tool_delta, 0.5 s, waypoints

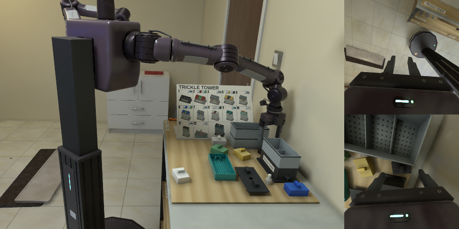R 483 486 1104, 0 100 1, 93 0 38, 94. L -265 248 1530, 0 100 1, 30 1 -95, 34. Base. Camera 584, 2 34 94, 100 -5 0

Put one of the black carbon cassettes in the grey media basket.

R497500541500499503460 L500500500 B500500500
